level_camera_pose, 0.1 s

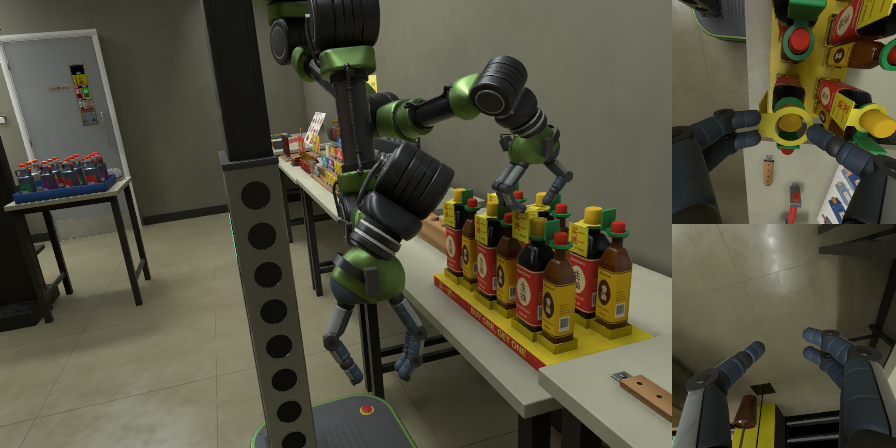R 19 340 500, 3 98 -21, 99 -1 10, 42, tips 0 -30 145, 12 29 147, -12 29 146. L 336 255 826, 0 100 1, 97 0 25, 44, tips 0 31 129, 12 -30 130, -12 -30 130. Base. Camera 536, -3 29 96, 99 10 0
R505585375503598479599499510042t500500500i500500500m500500500 L584564457500600501597500525044t500500500i500500500m500500500 B500500500

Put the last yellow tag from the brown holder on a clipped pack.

Rt500501500 L585565455501600500597499525029t500497499i500503500m500503500
